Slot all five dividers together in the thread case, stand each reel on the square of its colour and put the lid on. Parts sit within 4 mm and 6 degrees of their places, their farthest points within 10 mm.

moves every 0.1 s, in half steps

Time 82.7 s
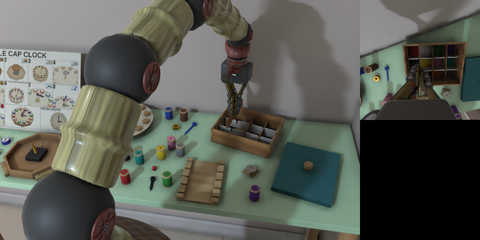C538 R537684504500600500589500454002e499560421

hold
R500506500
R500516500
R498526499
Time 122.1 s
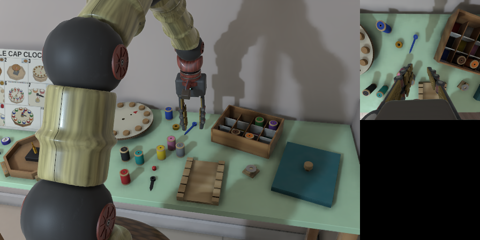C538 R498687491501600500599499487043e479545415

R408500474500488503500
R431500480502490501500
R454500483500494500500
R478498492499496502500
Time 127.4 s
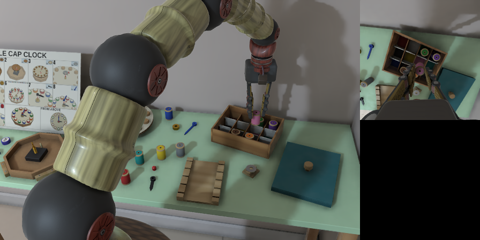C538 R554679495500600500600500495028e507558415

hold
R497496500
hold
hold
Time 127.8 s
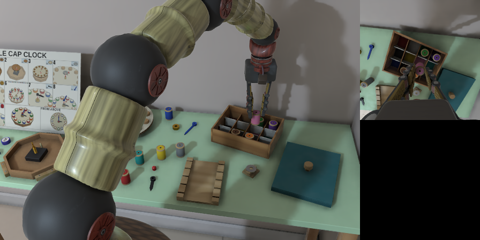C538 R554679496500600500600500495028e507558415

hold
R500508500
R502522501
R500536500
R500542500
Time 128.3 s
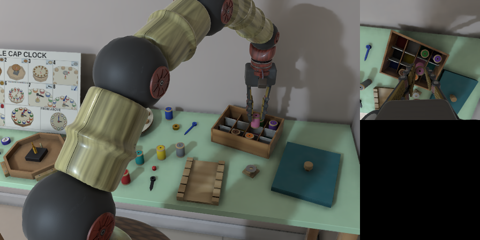C538 R554684496500600500600500495028e508562416

R497546497
R497544497
R497532497
R498520499500500500510
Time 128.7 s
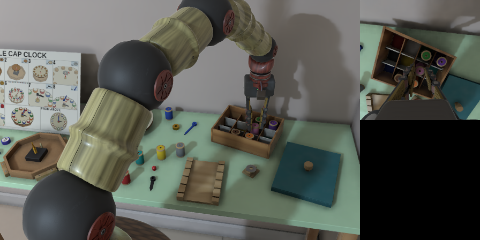C538 R554694496500600500600500495028e509568418

R498506499500500500506
hold
hold
hold
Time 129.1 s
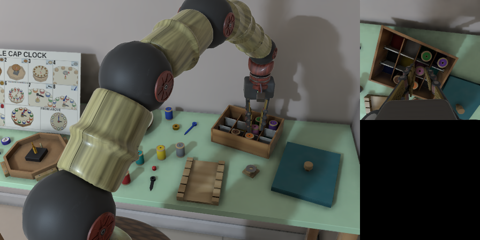C538 R554695496500600500600500495031e509569419

hold
hold
hold
R500488497
R500478497
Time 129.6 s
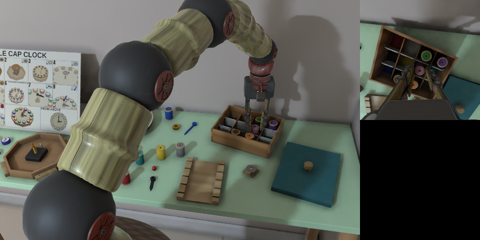C538 R554694496500600499600500495034e509569418

R498468499
R494462498501500498509
R482456493
R463456482
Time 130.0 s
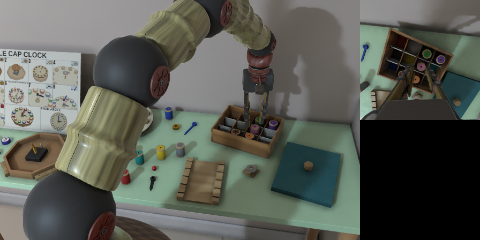C538 R551686495500600500600500495034e507562417

R433470468499498502500
R409484459
R396496454498498499500
R394498452500498500500
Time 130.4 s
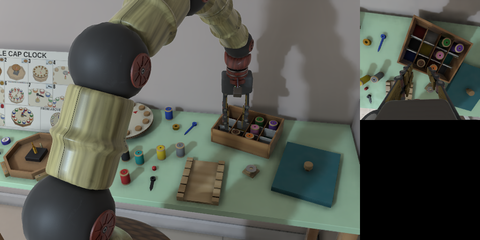C538 R532684487501600500600499497043e498550412

R394500452499496502500
R397502452
R397502452499498502500
R397502452
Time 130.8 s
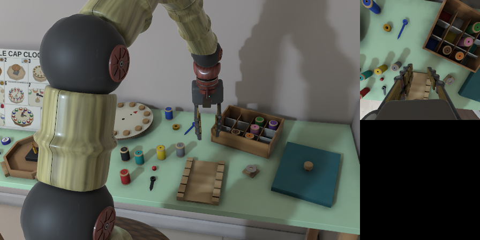C538 R510685476501600500600499499043e486540408

R397500452499498502500
R396502451499496502500
R397500452
R397502452500498503500
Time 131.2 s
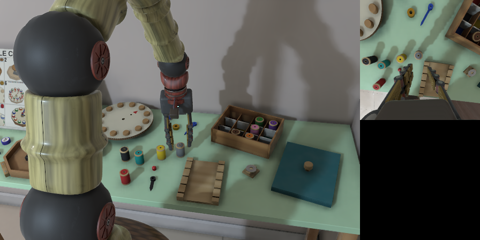C538 R490686467501600500600499500043e475534404

R399500453500498503500
R400502452
R399502453499498502500
R399502453499496502500
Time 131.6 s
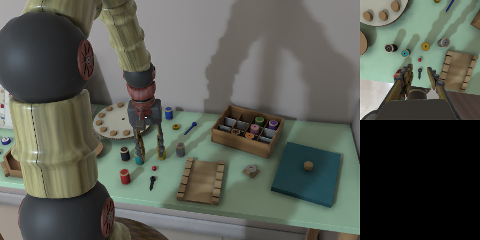C538 R465687456501600500600499502043e463530400

R405500455
R415500459500498503500
R433500468
R455498479
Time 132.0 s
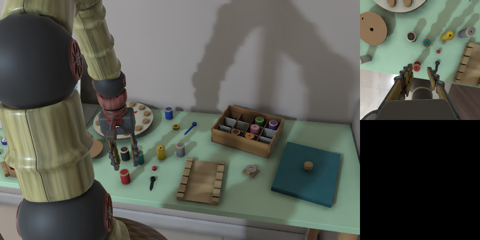C538 R448687448501600500600499504043e453527396

R479498488
hold
hold
hold
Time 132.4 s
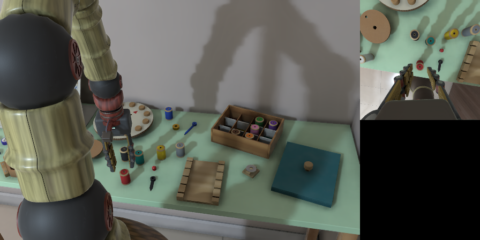C538 R446688448500600500600500503043e451527396

hold
hold
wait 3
R501510498
R500526500
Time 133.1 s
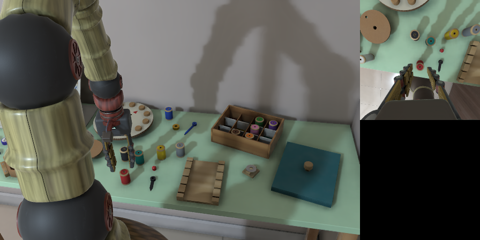C538 R446688448500600500600500503043e451528396

R498536499
R500532500501498498460
R501522498501498498460
R500510497502500501460
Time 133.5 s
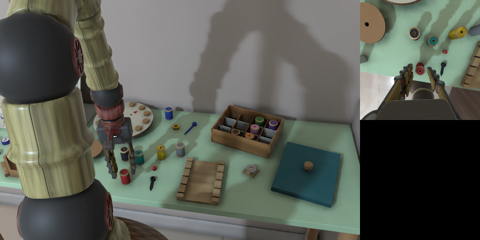C538 R446696448501600500600499504043e451533401

R501502496
R503498497500500500462
hold
hold
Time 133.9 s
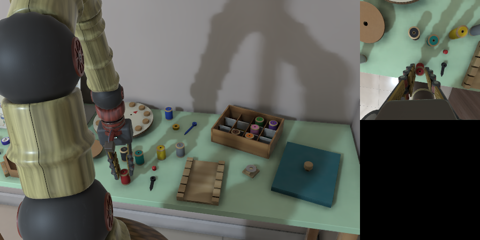C538 R446697448500600500600500504028e451534401

hold
hold
hold
R500484497
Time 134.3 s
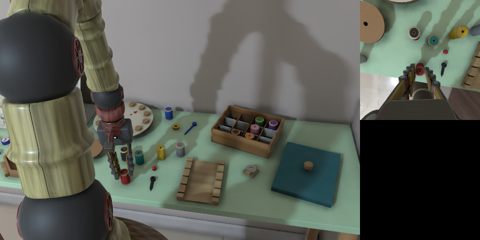C538 R446697448500600500600500504028e451534401

R500468497
R501450498
R506438499
R516422508500496500500
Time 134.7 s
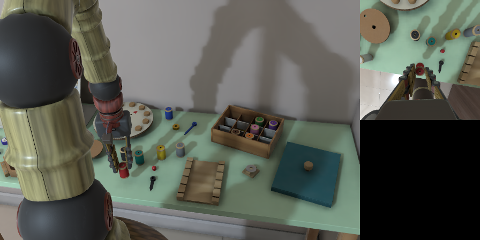C538 R446687448500600500600500504028e451527396

R532418521501490498500
R557438541504482498500
R578468556504474498500
R589490565503472497500
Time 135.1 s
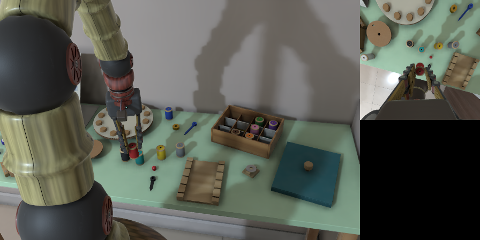C538 R457675456500600503599499517028e457522392

R589498565504472495500
R589502562505470494500
R587500561508470494500
R589500562508470494500
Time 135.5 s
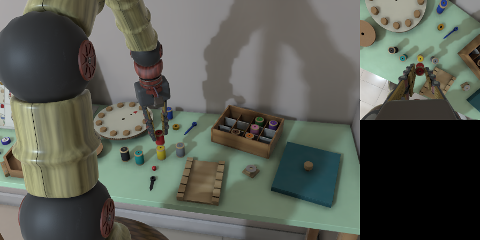C538 R476676471502600505593496538028e466527399

R590500563505470494500
R589502565505472494500
R587502564505472494500
R587502564506470492500
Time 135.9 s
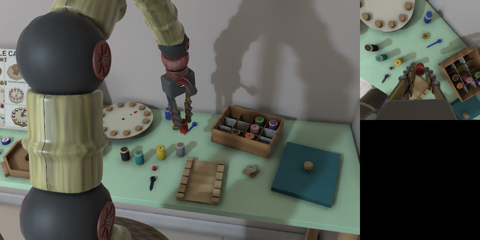C538 R495676485504600509582492557028e475533406

R589502562506470492500
R589500562506472492500
R589500562505472494500
R587500564504472493500
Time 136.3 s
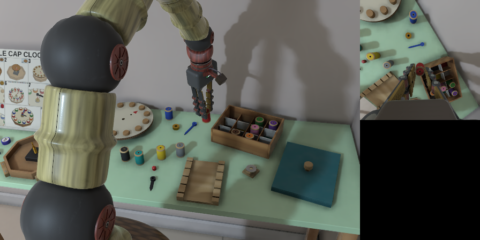C538 R514677499506599513567486573028e484542412

R587502564505472491500
R581502559505474491500
R572500551505476494500
R556498538504482495500
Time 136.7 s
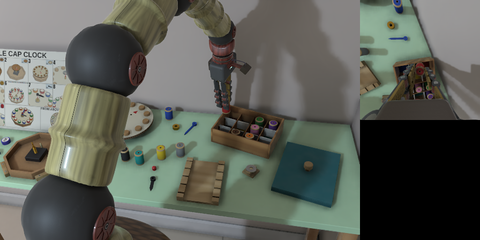C538 R531678512508598516551482584028e493553418

R538498526504486495500
R518498512
hold
hold
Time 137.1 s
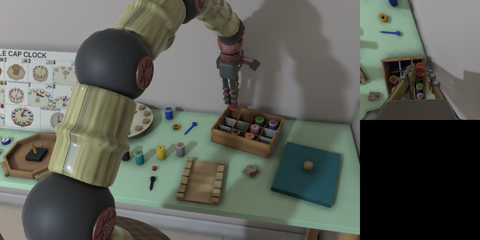C538 R536679516509598518546480587028e495556419

hold
R500508497
R500522497499500502500
R500536497
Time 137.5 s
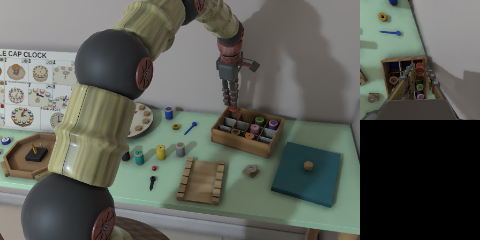C538 R536681516509598518546480587028e495558420

R501542498
R500544497
R500542497
R500534497
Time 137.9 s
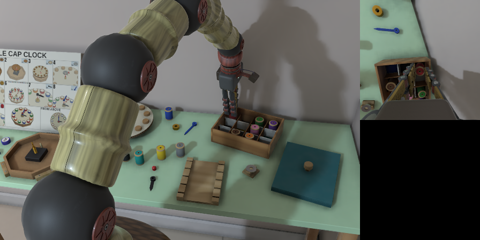C538 R536691516508598517546481587028e497564422

R500522497500500500510
R500508497500500500506
R500498497
hold
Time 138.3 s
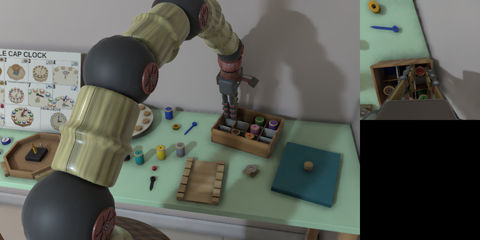C538 R536694516508598517546481587028e497567423

hold
hold
hold
hold
R500488497
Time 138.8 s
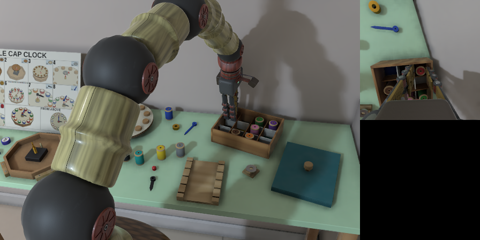C538 R536694516508598517546481587034e497567423

R500478497
R501468498
R497466497500500500509
R487462500
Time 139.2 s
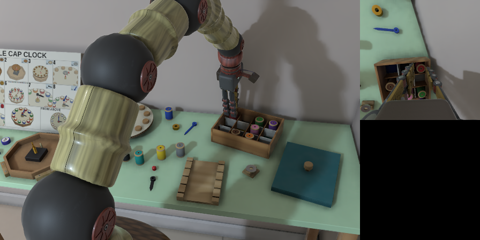C538 R536689516508598517546481587034e496563422

R471462504497498500500
R442470514494494501500
R415486518490492502500
R400494521492492504500
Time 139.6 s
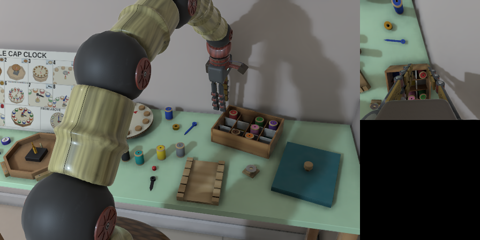C538 R525684519507599514543485589043e490560424

R399496523492492504500
R398496520492492504500
R400496521491492505500
R400496521491492505500
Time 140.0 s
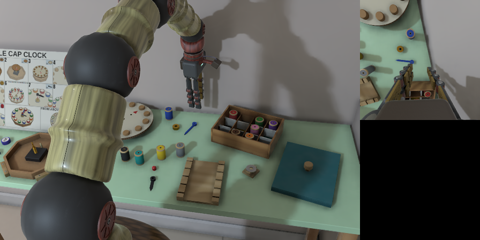C538 R502684524504600507538492592043e480563428

R403498521492492504500
R411506517493492505500
R422512516493492505500
R443514510496494505500
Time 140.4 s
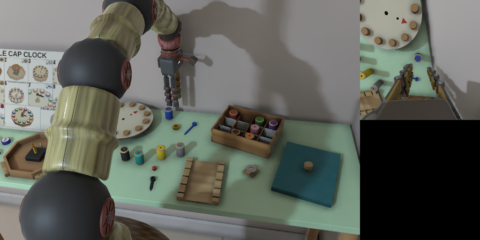C538 R483686528501600501532499595043e470569433

R461508507497496503500
R482500500
hold
hold
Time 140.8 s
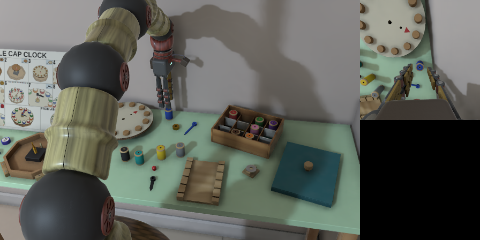C538 R477688530500600500531500595043e468571435

R503496497
hold
hold
R500510497
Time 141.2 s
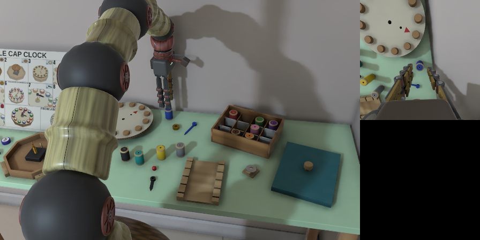C538 R477688530500600500531500595043e468571435

R499524494
R499534494
R501534496500500500460
R501524496500500500460
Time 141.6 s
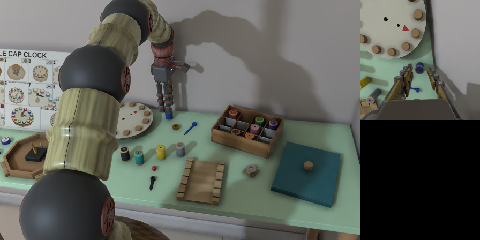C538 R477695529500600499531501595043e468576436

R501510496503500500460
hold
R501498496500500500500
R501496498500500500462
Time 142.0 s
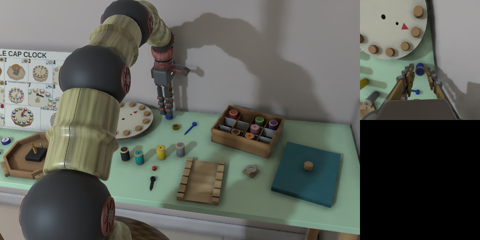C538 R477696529500600500531500595031e468576436

hold
hold
hold
R501484496
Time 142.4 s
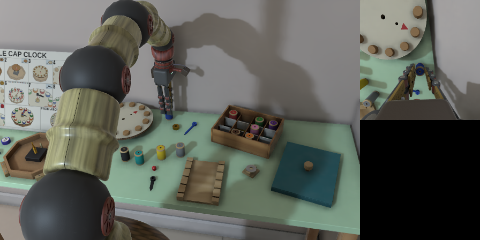C538 R477696529500600500531500595028e468577436

R501468496
R500446497
R501434496
R504414495499500502500
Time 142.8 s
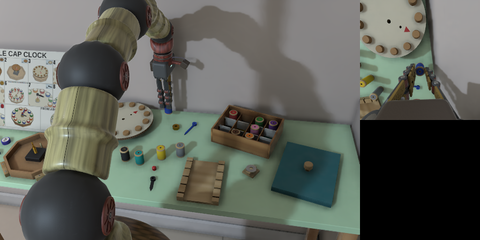C538 R477687529500600501531499595028e468570434

R512404492
R536418478496504502500
R561448460492506504500
R581486448491508505500
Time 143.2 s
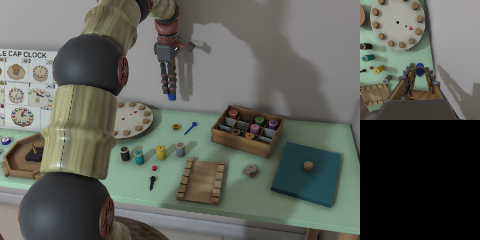C538 R484672525499600498533502594028e472560430

R588512446491510505500
R589526441491510505500
R589520441492508504500
R591512440492508504500
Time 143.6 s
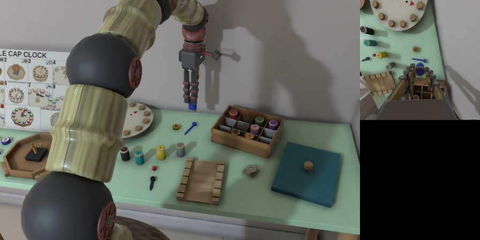C538 R503676514494599491539510592028e483560427

R589504441492508504500
R587504444490508502500
R577504450490508502500
R559504463493506502500
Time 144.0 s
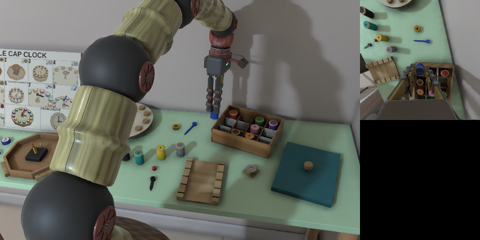C538 R522678502491599486544517588028e494561424

R540500473497504500500
R519498487498502499500
R505496494
hold
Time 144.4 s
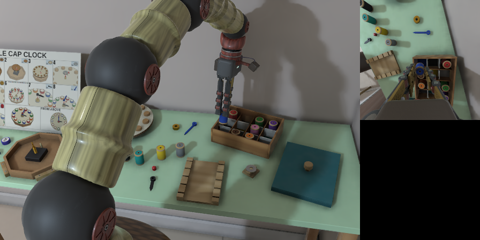C538 R527678499490598484546519587028e497562423

hold
hold
hold
R498508496
R498522496
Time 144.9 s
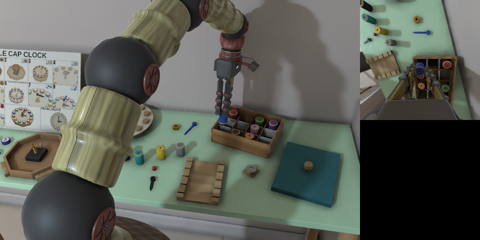C538 R527679499490598484546519587028e497562423

R498536496
R500542497
R500546497
R500544497
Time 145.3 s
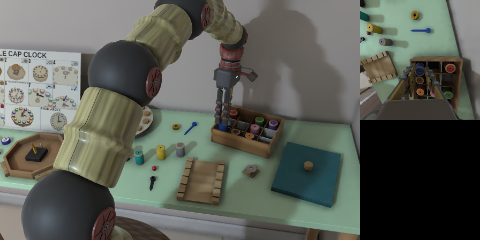C538 R527689499490598484546519587028e498568425

R500534497
R498522496500500500510
R500506497500500500506
hold
